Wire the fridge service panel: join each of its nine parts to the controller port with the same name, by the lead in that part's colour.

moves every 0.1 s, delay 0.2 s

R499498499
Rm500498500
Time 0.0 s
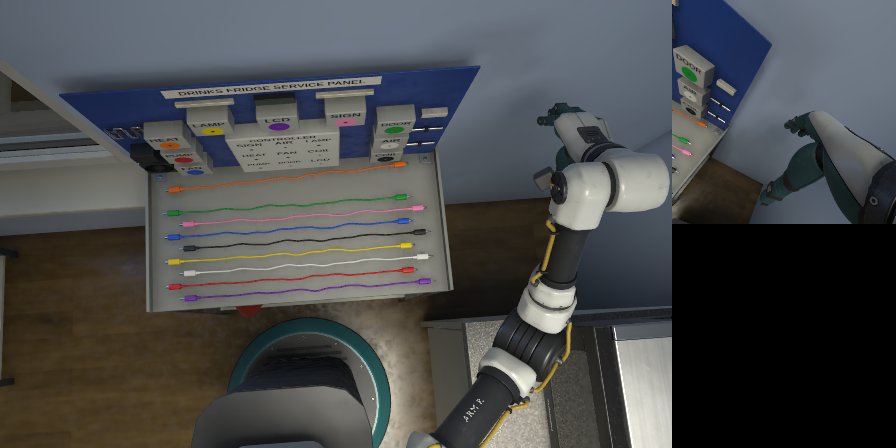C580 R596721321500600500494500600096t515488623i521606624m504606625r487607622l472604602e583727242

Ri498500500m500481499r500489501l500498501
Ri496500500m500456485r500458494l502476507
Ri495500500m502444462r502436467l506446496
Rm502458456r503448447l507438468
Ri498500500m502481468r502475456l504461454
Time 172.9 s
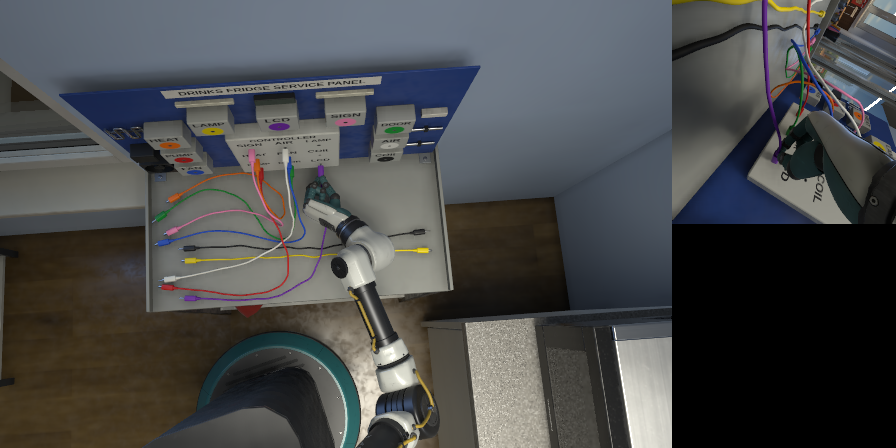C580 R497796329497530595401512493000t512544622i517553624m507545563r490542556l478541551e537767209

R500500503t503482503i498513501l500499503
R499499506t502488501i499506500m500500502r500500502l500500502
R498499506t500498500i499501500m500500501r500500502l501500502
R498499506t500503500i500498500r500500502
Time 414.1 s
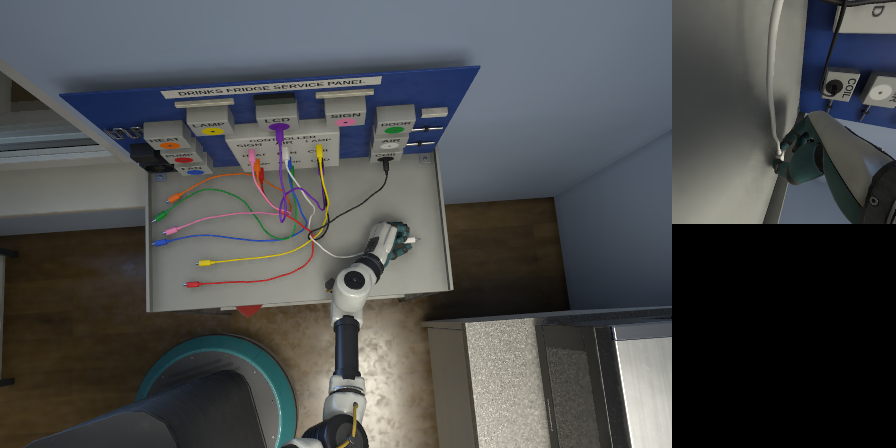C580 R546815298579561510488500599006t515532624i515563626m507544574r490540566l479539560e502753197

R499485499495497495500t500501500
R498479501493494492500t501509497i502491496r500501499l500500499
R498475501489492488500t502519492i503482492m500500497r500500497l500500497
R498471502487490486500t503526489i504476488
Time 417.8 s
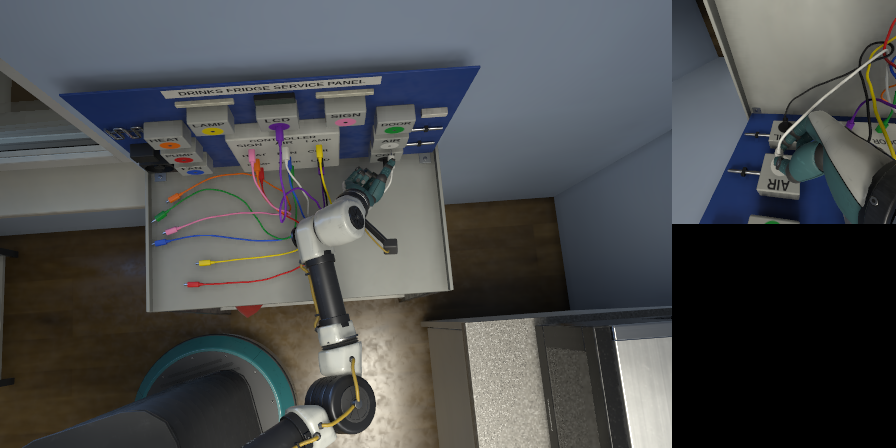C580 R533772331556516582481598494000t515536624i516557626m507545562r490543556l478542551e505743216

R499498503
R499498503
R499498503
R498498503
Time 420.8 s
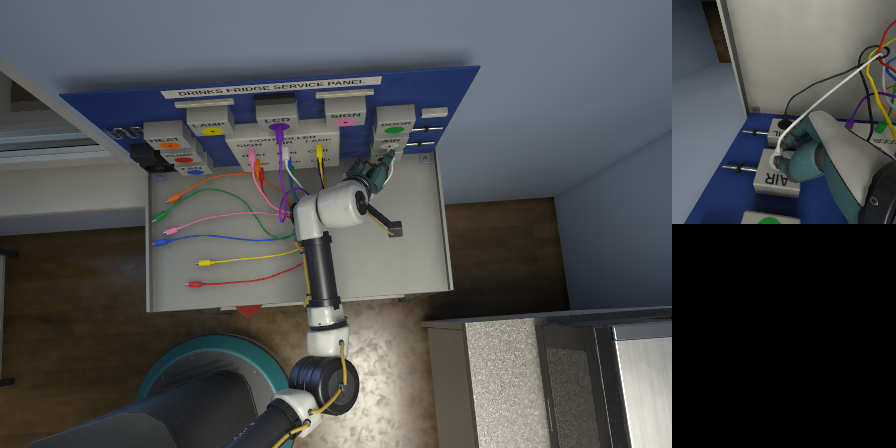C580 R533772335553523582482597484000t516537623i516557626m507545562r490543556l478542551e498745225

R498498509502499500500
hold
R498498508503500500500
R498498508t502535481i510456473
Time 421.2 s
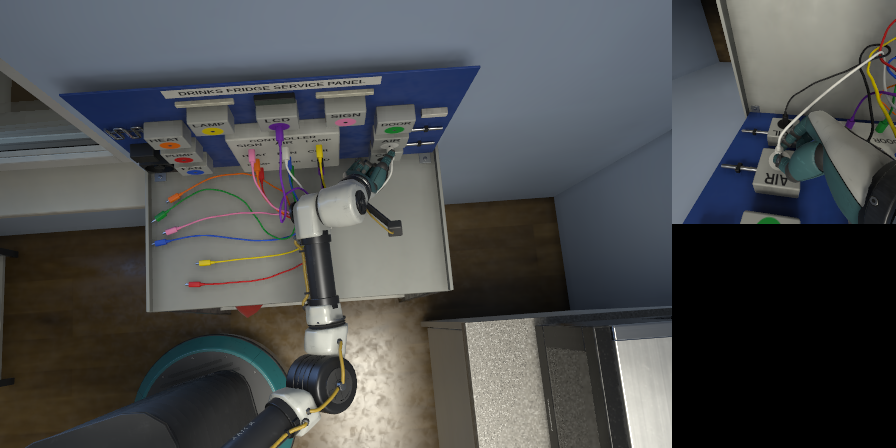C580 R532772335553523582482597485000t517539623i516559626m507545562r490543556l478542551e497745225

R498498507503500500500
R498499507t501533482i510455472
hold
R498499507502500500500
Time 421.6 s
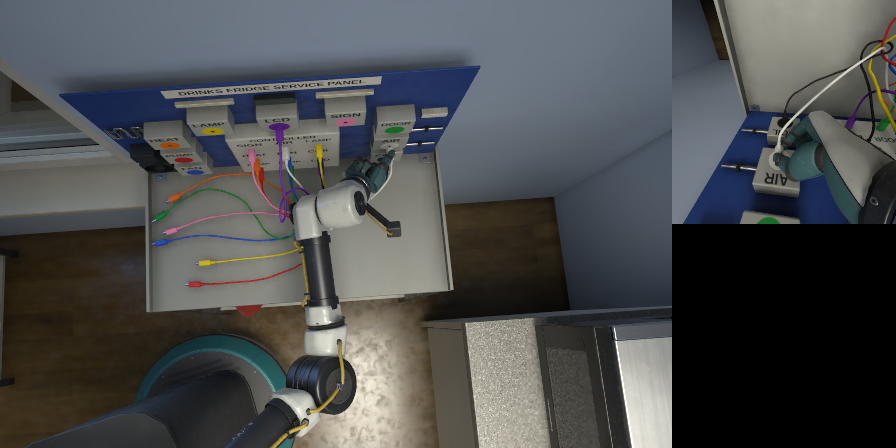C580 R532772336553521582482597487000t518540622i515560626m507545562r490543556l478542551e497746225

hold
Rt500533482i510455471
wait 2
R499498505502499500500
R499498502
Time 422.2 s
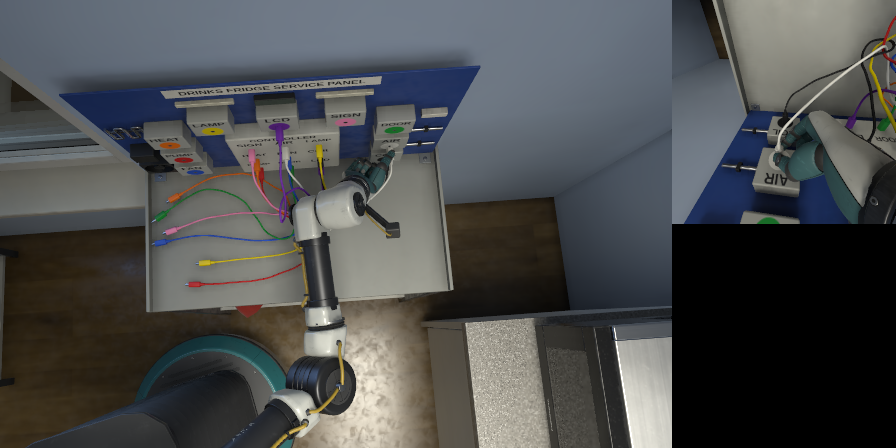C580 R532772336554520582482598488000t518540622i516560626m507545562r490543556l478542551e497746225

R499498500503499500500
R499498499503500501500t499533482
R499498499
R498498500501500500500
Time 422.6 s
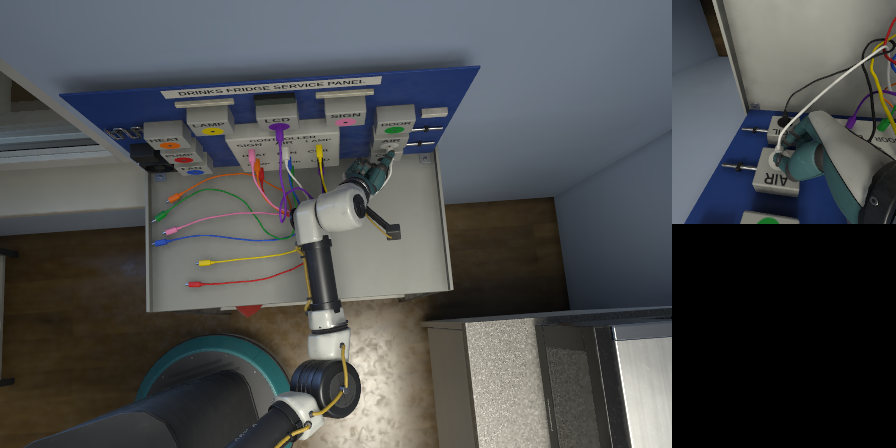C580 R532772335553518583482598490000t517539623i516560626m507545562r490543556l478542551e499746223

hold
hold
hold
R499498500
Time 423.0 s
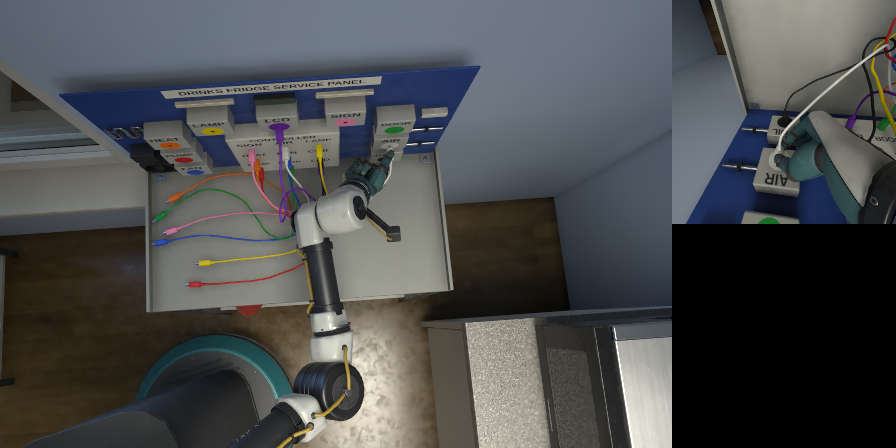C580 R532772335553517583482598491000t516539623i516560626m507545562r490543556l478542551e500745222

Rt500518493i505474489
Rt501500500i500499500
Rt501498500i500503500
Rt500497500i499504500
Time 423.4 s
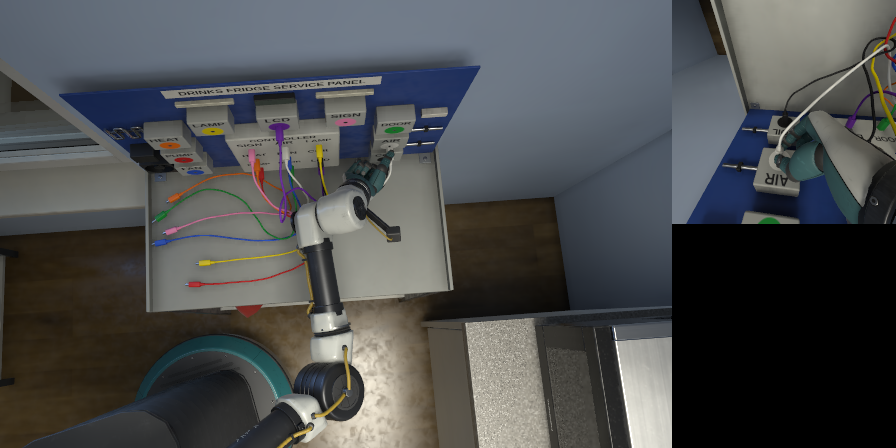C580 R532772335553517583482598491000t515538623i515560626m507545562r490543556l478542551e500745221

Rt499494500i499505499m500500502r500499502l500499501
Rt499492501i500503499m500497504r500497503l501497503
Rt499494501i500501499m500500505r500498506l500499504
Rm500498505r500499504l500499503
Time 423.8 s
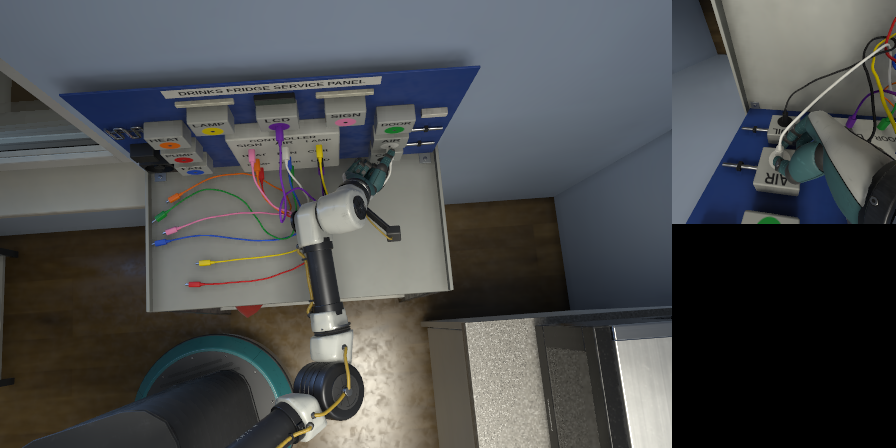C580 R532772336553517583482598491006t516534623i515565626m507545563r490542557l478541551e500745221

R499498498501499500500i500499500m499500507r500500503l500499506
R500499498502497501500r500500502
R501499498504494501500m500501504r500500502
R502499497506490502500r500500502
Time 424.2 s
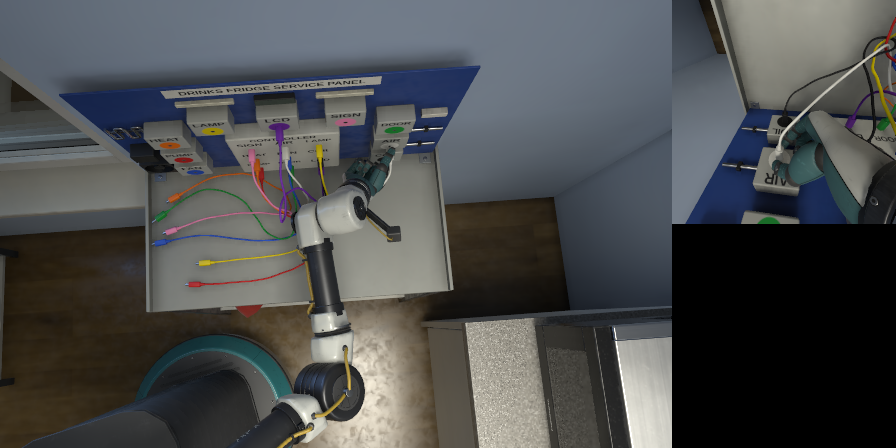C580 R532772335553517583482598492010t515529624i515565625m506543571r490540562l478539557e501745221

R502500496507487502500m500500502r500500502
R503500496508486503500r500500502
R503500496508486503500r500500502
R502500497508487503500
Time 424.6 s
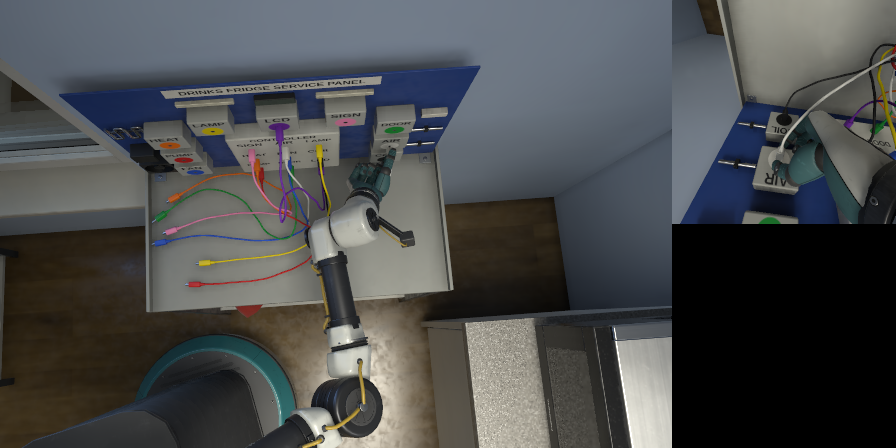C580 R533772335540511591480598497010t515529624i515565625m506543574r490540564l478539559e508739215

R501500497506489502500
R500499498504493501500
R500498498502496500500i500499500
hold
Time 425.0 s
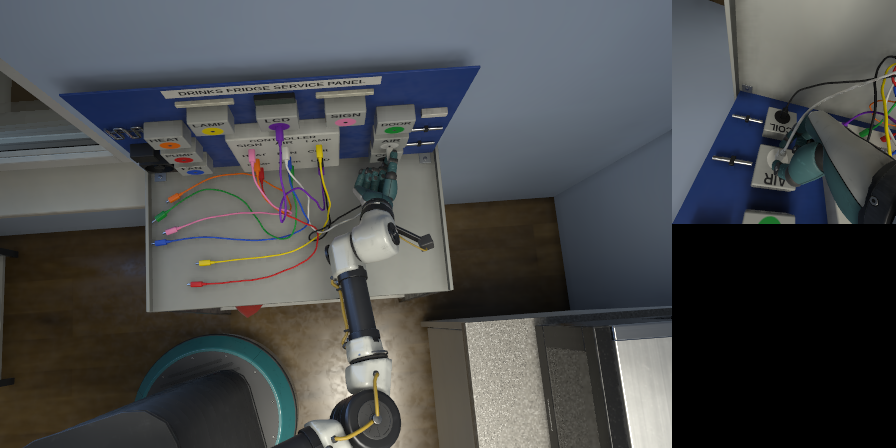C580 R534773334526504597476597503010t515529624i515565625m506543574r490540566l478539559e515730210

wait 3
R498499498
R497499497i499500500
hold
hold
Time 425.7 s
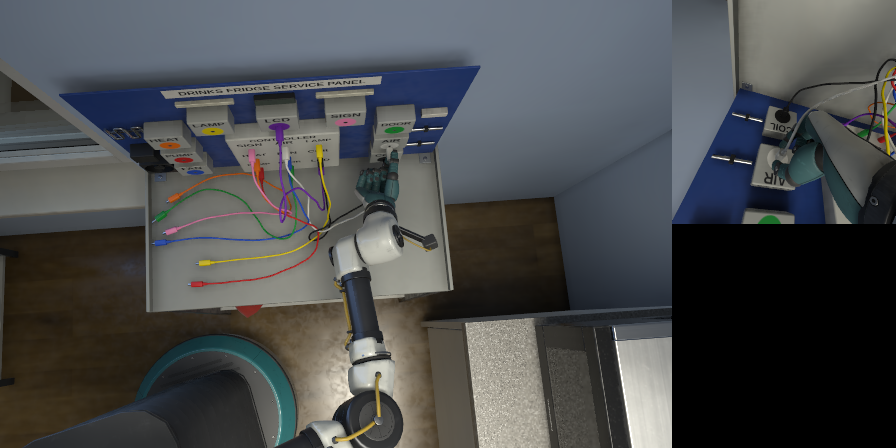C580 R534773334522502597476597504010t515529624i515564625m506543574r490540566l478539559e515729210

R499498498
hold
hold
R499498498501500500500t500504500i501495500
R498498498502501501500
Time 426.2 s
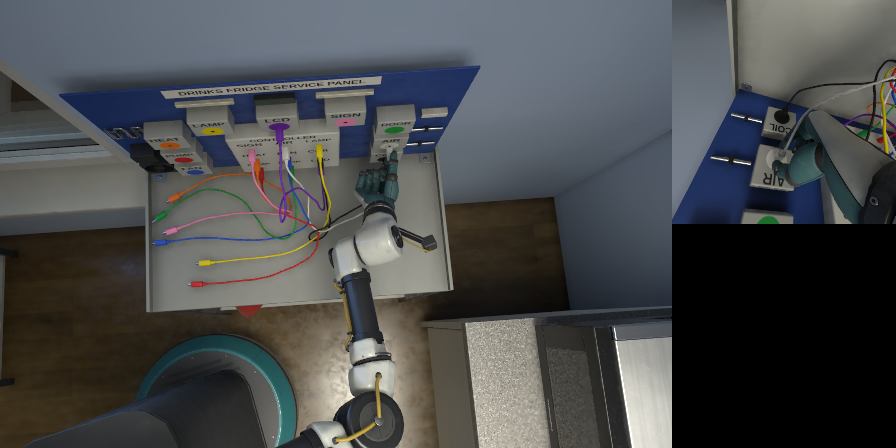C580 R534773334522502597476597504010t515529624i515564625m506543574r490540566l478539559e516728210

Rt500504500i501494500
Rt500504500i500494500
Ri500499499
Rt500504500i500500499
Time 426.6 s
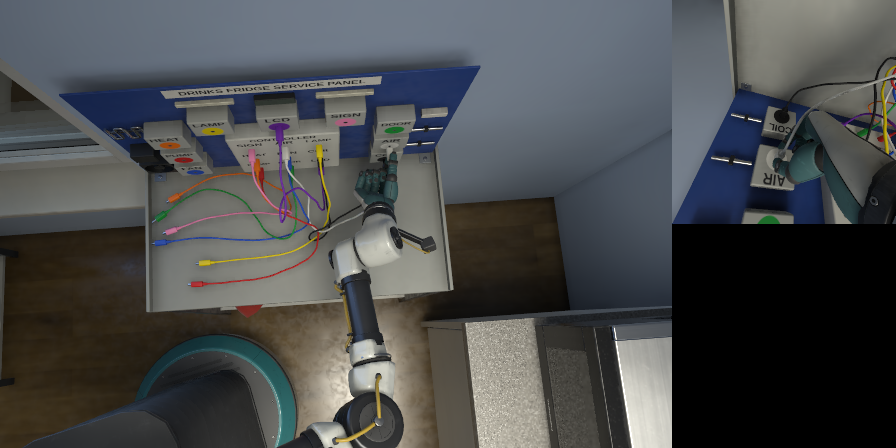C580 R534773334523501597475597505004t515533624i516560626m506543574r490540566l478539559e516729209

Rt501508498i502489497m500500499
Rt503523490i505473489m500500497r500500498l501501498
R499498498t505536481i508460478r500500497l501501497
Rt505539478i509458474m500500497
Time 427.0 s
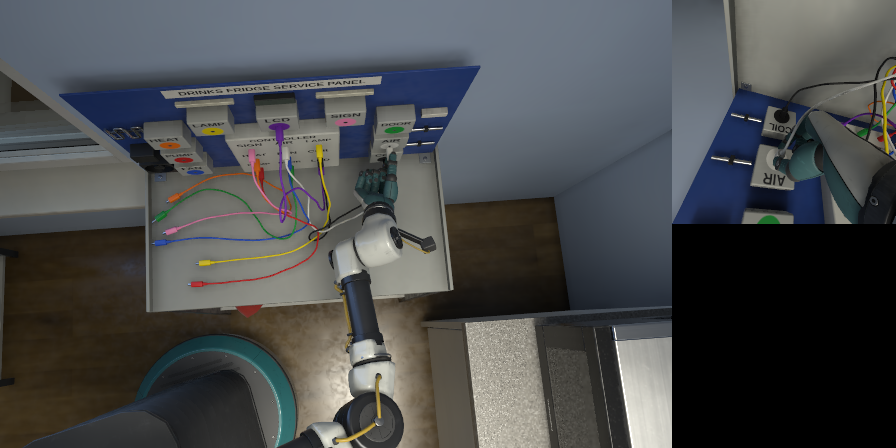C580 R534773334523501597475597505001t515535624i516559626m506543574r490540566l478539559e516729209

R499496498498499499500m500500497r500500497l501500498
R499494499493499499500m500500497r500500497l501500498
R500493499491498499500m500500497l500500498
R499493500491498499500i509458474m500500497r500500497l500500498
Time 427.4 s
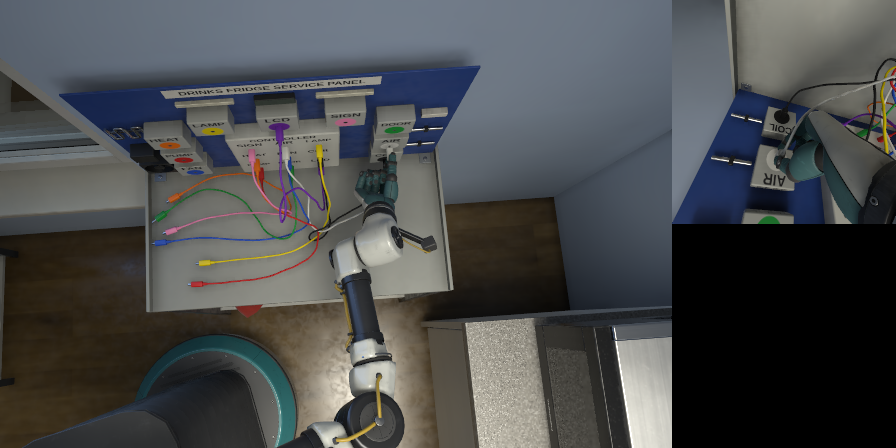C580 R534773334523503597476597503000t515537624i516558626m506543570r490540562l479540556e516728209

R499495501493498499500
R498495502495498500500t506538478i509457473m500500497r500501497l500501498
R498496503496499500500
R498496504m500500497l500501498
